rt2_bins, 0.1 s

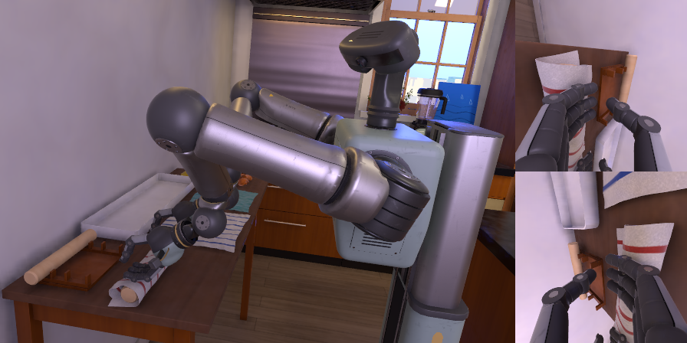R 589 -86 74, 80 0 -60, -60 -1 -80, 14, tips 0 -16 145, 23 16 147, 0 15 147, -23 15 148. L 586 84 74, 81 -1 -59, 59 1 81, 13, tips 0 17 145, 23 -14 146, 0 -14 147, -23 -14 146. Base. Camera 210 829 545, 12 -96 -27, -99 -14 8

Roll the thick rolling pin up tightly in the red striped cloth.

0 131 128 127 129 127 128 216 128 128 128 128 128 128 128 128 128 128 128 128 131 128 128 128 127 128 217 128 128 128 128 128 128 128 127 129 128 128 128 128 128 128
